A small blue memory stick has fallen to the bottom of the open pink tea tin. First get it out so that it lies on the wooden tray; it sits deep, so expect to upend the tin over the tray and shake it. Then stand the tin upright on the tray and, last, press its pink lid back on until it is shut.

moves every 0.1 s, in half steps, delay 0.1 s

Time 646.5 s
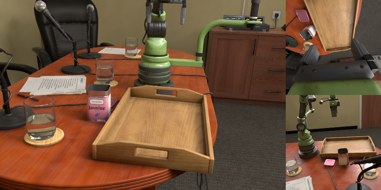C520 R518526486500600500599500487094

hold
R497504501501496503500
R491512500505492507500
R482526500511484514500
R470540501518474523500
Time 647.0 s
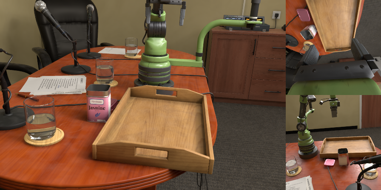C520 R517528486496600503600504491094

R457554500525462531500
R449564499533454537500
R443570498536448539500
R441570497538446540500
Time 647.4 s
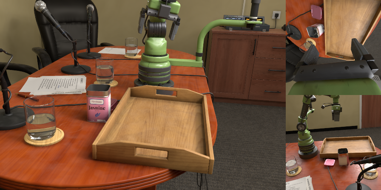C520 R508539486472595516595524520094

R441568497541446539500
R442566495543446540500
R443564493543446538500
R444562491544446536500
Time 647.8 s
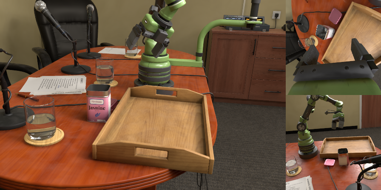C520 R497552485443579525574535558094

R445560490545446534500
R446560488546446533500
R446560488547446531500
R446560486546446528500
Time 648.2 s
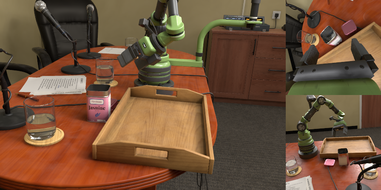C520 R486564483418554520538523590094

R450556488545448526500
R456550489540454523500
R467540490530464516500
R477530493521474511500
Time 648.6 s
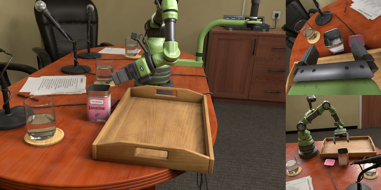C520 R478573481408539507510504599094

R487518495513484505500
hold
hold
hold
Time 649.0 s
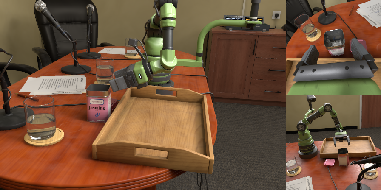C520 R477574481408538504505500600094

R496506500
R488516501
R474532502499498502500
R462546503
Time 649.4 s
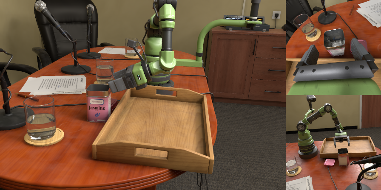C520 R475577481407538504504500600094

R454556501
R452560502
R456556502
R463546501
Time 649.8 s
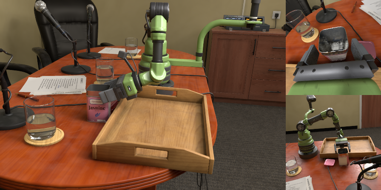C520 R467587481407537504504500600094

R475532501
R484520501
hold
hold
